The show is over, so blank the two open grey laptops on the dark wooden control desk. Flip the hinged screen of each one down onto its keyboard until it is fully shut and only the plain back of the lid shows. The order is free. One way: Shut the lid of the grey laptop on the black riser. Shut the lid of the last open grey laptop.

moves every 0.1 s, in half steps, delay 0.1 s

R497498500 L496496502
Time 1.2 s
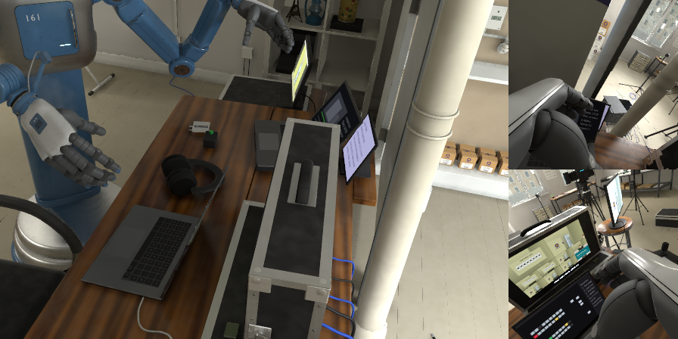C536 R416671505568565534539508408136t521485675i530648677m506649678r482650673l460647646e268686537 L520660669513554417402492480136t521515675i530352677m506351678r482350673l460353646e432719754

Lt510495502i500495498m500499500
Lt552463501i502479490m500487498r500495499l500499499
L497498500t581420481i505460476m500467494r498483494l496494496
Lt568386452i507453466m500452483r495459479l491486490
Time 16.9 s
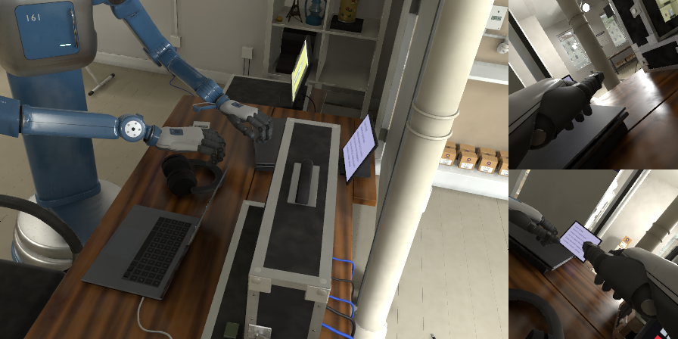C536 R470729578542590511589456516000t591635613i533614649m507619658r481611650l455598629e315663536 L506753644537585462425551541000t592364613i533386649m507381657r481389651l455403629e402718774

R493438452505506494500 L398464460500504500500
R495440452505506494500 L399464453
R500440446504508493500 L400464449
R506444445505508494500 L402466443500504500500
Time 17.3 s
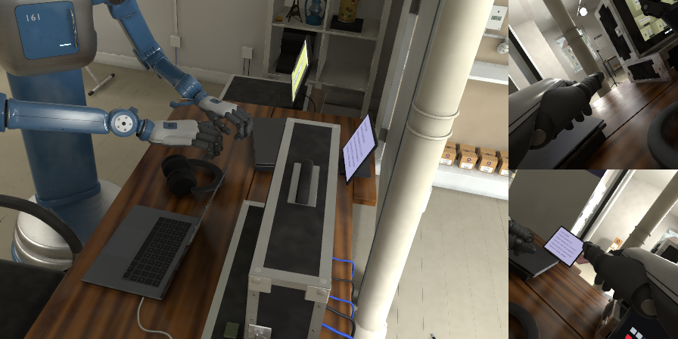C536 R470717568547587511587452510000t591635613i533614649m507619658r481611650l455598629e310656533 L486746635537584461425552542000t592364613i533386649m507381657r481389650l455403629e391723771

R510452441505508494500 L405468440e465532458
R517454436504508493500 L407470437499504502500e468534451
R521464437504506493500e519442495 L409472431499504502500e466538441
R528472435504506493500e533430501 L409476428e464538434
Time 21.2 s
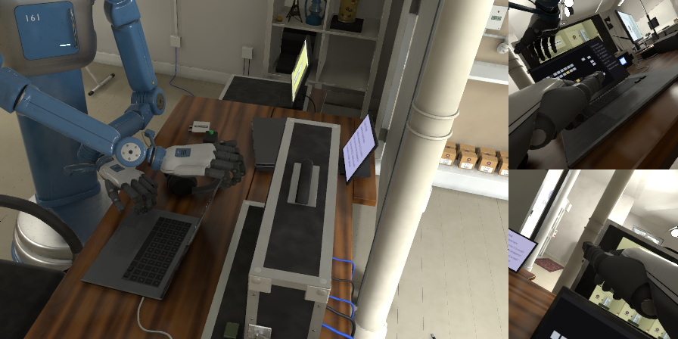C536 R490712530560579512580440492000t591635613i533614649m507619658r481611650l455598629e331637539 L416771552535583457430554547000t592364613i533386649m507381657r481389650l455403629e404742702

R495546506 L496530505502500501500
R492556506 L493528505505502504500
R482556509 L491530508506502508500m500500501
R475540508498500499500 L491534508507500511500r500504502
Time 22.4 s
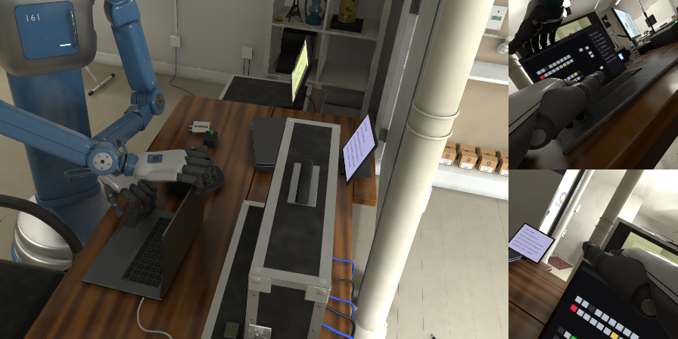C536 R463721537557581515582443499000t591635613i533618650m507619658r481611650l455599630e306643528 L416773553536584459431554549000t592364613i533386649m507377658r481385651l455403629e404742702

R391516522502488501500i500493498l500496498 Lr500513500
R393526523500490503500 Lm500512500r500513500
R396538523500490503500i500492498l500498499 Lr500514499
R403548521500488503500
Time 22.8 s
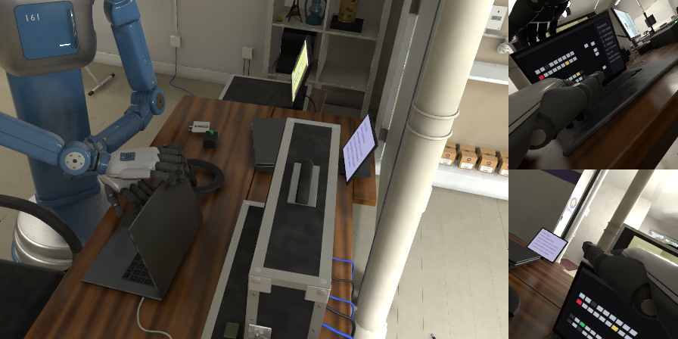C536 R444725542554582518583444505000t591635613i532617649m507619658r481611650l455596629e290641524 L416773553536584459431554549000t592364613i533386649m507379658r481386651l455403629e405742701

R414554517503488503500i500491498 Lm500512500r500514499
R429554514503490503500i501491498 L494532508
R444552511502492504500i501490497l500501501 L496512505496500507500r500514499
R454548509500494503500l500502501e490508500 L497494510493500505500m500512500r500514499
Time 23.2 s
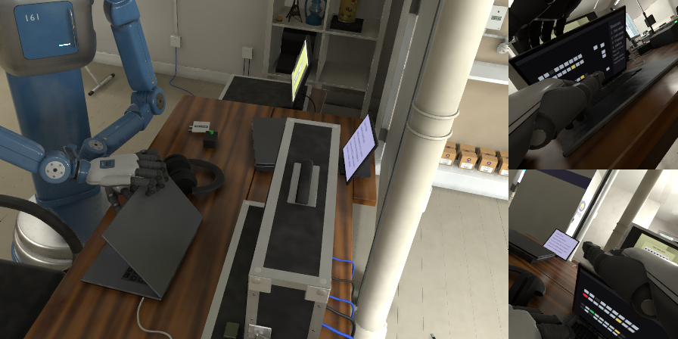C536 R430735545552582522583445509000t591635613i534617649m507619658r481611650l455595629e284641523 L416772552536584459432554549000t592364613i533386649m507382658r481390651l455403629e405742702

R464542506500494503500i499490498e489516501 L485488534493498505500
R466540506500494503500i499490498 L474488564r500506499
R469540506499494504500 L460488586m500498499r500501499e491494573
R469542506i499490499 L458490598m500492500r500493500e494492580
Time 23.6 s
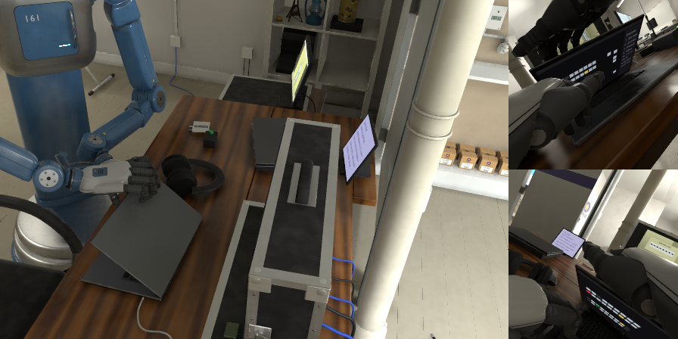C536 R424742546551583524583446512000t591635613i533615648m507619658r481611650l455597629e281644523 L412770563535583456431554548000t592364613i533386649m507390658r481400649l455403629e404742712

R473542504499496502500 L457490599m500491500r500490501e492490582
R475544502499494502500 L457490599500500500500r500491501e490488582
R476546501i499492499 L457486597m500497500e489486579
R477550502499494504500 L457482597e489482579
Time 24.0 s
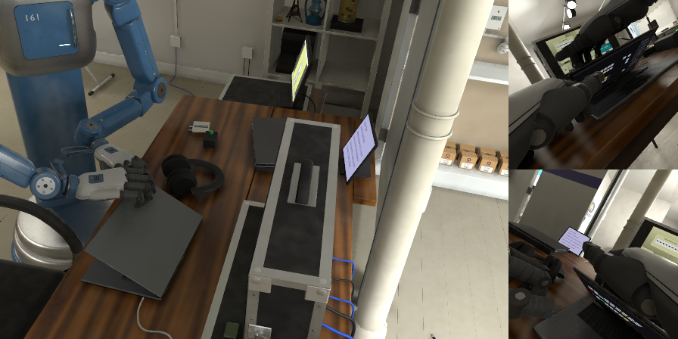C536 R420748547550583525583446515000t591635613i533612648m507619658r481611650l455597629e282646524 L403768582535583456431555547000t592364613i533386649m507381658r481390650l455403629e403740729

R477554502499494504500i499494499 L459476593e490480575
R482554500499494504500 L462472588e491480568
R480556499497494503500i500495500 L473476568e492484550
R483554499497494503500 L480480546e495490532
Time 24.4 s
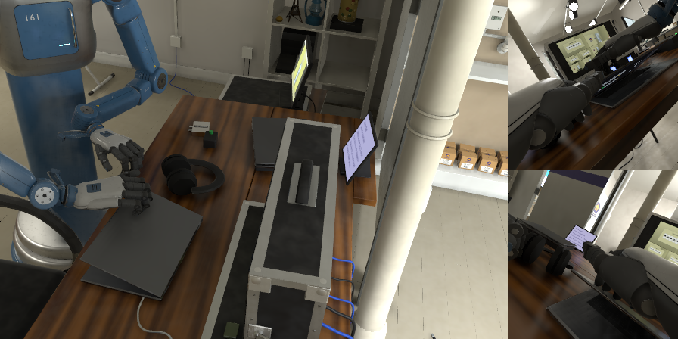C536 R417757547548584527583447519000t591635613i532610648m507620658r481612650l455597629e285649525 L396763599535583456431554547000t592364613i533386649m507381658r481389650l455403629e401735744

R486552499499496504500i500498501 L491488521
R487550500501496506500i500500501
R492542501i500503501m500498500 L500498500
R494536501501498506500i500505500r500497500
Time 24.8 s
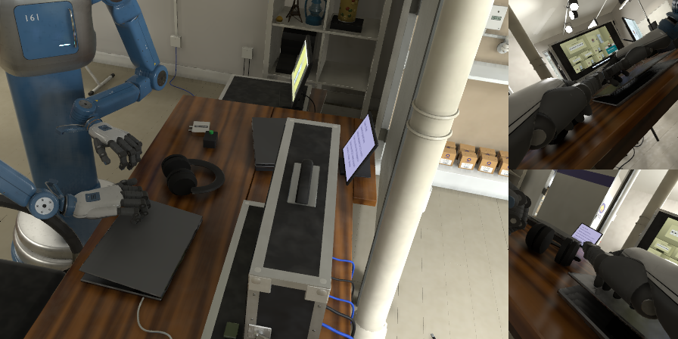C536 R415765547547584528582447522000t591635613i532609649m507621658r481613650l455597629e288653526 L395762602535583456431554548000t592364613i533386649m507381658r481389650l455403629e401735746

R494530501
R497530500i500503500m500497500
R497530500r499497501
R497528500m499497500r499496502
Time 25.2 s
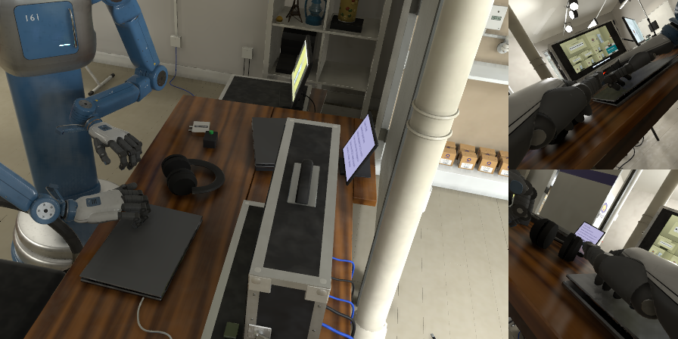C536 R415769547546584528582447523000t591635613i532614649m507620657r482612649l455597629e289655527 L395762602535583456431554548000t592364613i533386649m507381658r481389650l455403629e401735746

R494528501m499497500
R496530499
R496530499
Rm500496501r499496503
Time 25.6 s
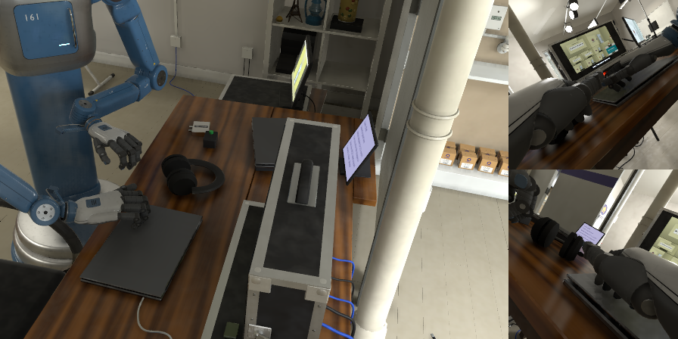C536 R415769547548584527581446524000t591635613i532614649m507621657r481613649l455597629e288657527 L395761602535583456431554547000t592364613i533386649m507381658r481389650l455403629e401735746

hold
Rm500495501r499495503
Rr499495504
hold
Rm499494501
Rr499495503
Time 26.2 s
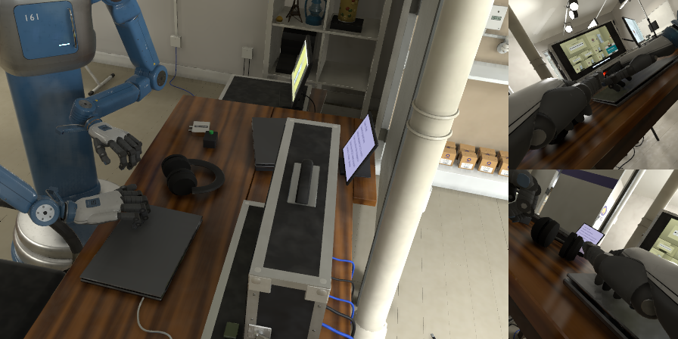C536 R415769547549583526580445524000t591635613i532614649m507620658r481612650l455597629e288658527 L395761602535583456431554547000t592364613i533386649m507381658r481389650l455403629e401735746

hold
Rr499495503
hold
Rr499494504
hold
R494524501m499494500 L503496500
R494514501 L503486500
R496494502 L500470500
R497466500r499495502 L499450502
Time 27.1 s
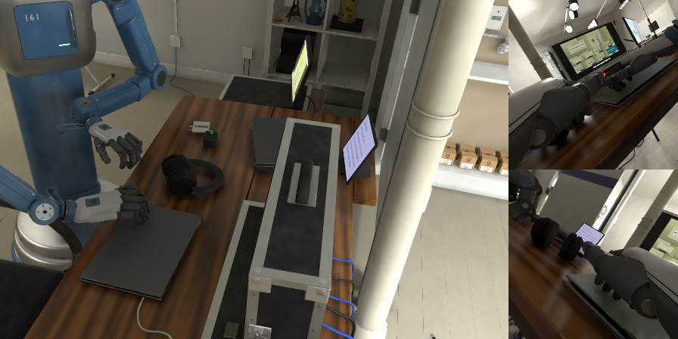C536 R415768547548584526581447524000t591635613i532614649m506615658r481611653l455597629e287656526 L395759602535583456431554548000t592364613i533386649m507381658r481389650l455403629e401735746

R499430502m500501500r500496500 L499436502e495502491
R500394500m501504500r500501498 L497428503e497504485
R497382503m501504500r501504497 L497430503e496506483
R497382503m501503500 L497432503e492508481
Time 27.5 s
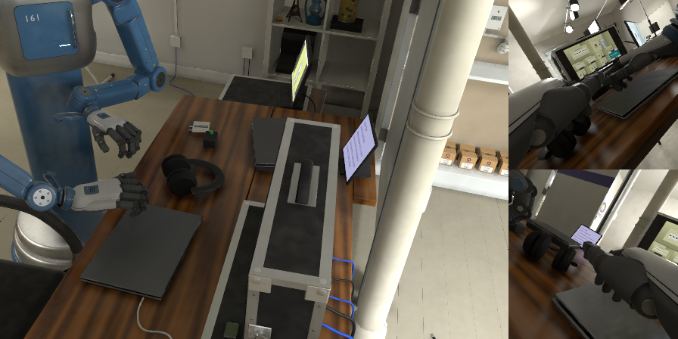C536 R415751547545585528583449522000t591635613i532614649m507618658r481609651l455597629e284641523 L395746602534583456431554548000t592364613i533386649m507381658r481389650l455403629e400736744

R499390502 L502442501e492508481
R500404500m500501500 L500460500e493506484
R500428500 L500478500e496504489
R500450503 Le498502493
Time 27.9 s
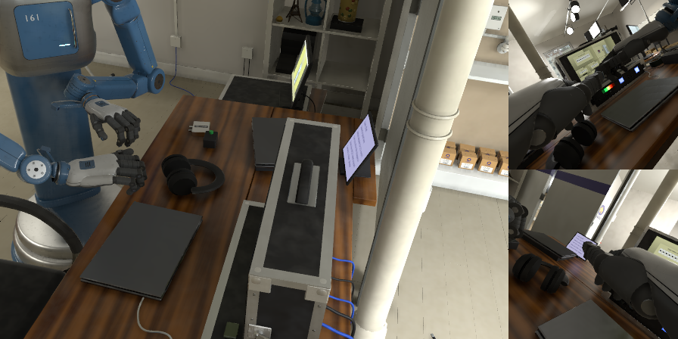C536 R414732547545585528583449522000t591635613i532614649m507619658r481611650l455597629e280626522 L395737602535583456431554548000t592364613i533386649m507381658r481389650l455403629e398737741

R500472503
R500488503
hold
hold
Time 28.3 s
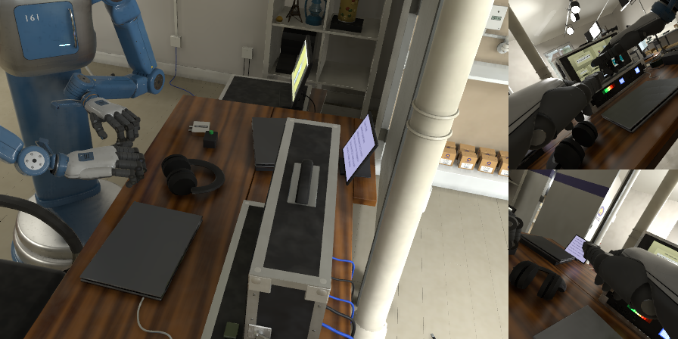C536 R414728547544585528583449522000t591635613i532614649m507619658r481611650l455597629e280623522 L395737602535583456431554548000t592364613i533386649m507381658r481389650l455403629e398737741

R499498502
hold
hold
R502498501 L497500503
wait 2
L500498503
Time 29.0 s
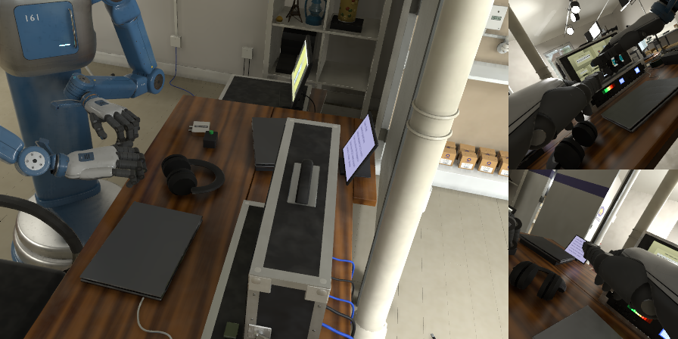C536 R415728547544585529583449522000t591635613i532614649m507619658r481611650l455597629e280623522 L395737602535583456431554548000t592364613i533386649m507381658r481389650l455403629e398737742

hold
hold
hold
hold
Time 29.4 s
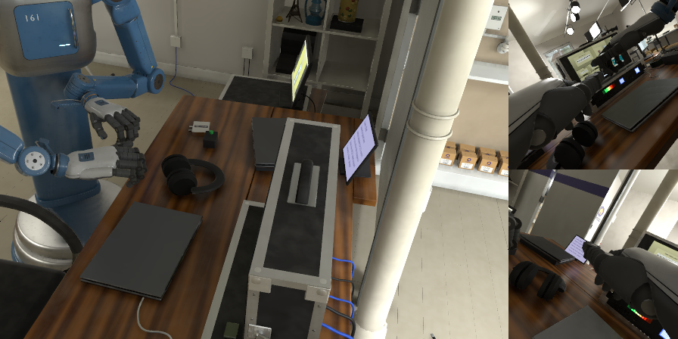C536 R415728547544585528583449522000t591635613i532614649m507619658r481611650l455597629e280623522 L395737602535583456431554548000t592364613i533386649m507381658r481389650l455403629e398737742

hold
hold
hold
hold
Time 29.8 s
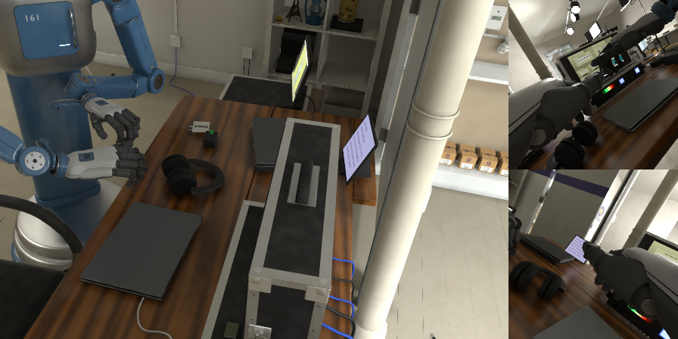C536 R415728547544585528583449522000t591635613i532614649m507619658r481611650l455597629e280623522 L395737602535583456431554548000t592364613i533386649m507381658r481389650l455403629e398737742

done
